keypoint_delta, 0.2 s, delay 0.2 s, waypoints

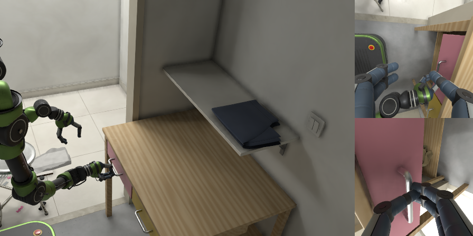R -203 1444 1480, 67 58 47, -47 82 -33, 0, tips 0 3 140, 12 3 146, -12 2 145. L -422 1282 1549, 27 96 2, 88 -26 39, 57, tips 0 38 146, 12 -37 147, -12 -37 147. Base. Camera 2104, 6 58 81, 99 -10 0

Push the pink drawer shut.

R493500495498499502498499502t500512492i500484491m500484491 L500500500497501499505499502t500500500i500500500m500500500 B500500500
